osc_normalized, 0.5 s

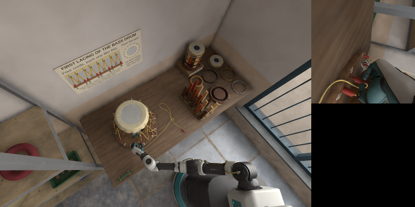R 620 -444 62, -7 -88 -47, 100 -5 -4, 3, tips 18 33 107, 18 57 108, 7 45 64, -10 43 56, -22 42 51. Base. Camera 530 -230 1405, -6 -38 -92, -100 7 3

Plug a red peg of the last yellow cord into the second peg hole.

[0.004, 0.001, -0.034, 0.002, -0.030, 0.000, 1.00, 0.000, 0.000, 0.000, 0.000, 0.000, 0.000, 0.000, 0.000, 0.000, 0.000, 0.000, 0.000, 0.000, 0.000, 0.000, 0.000, 0.000, 0.000]
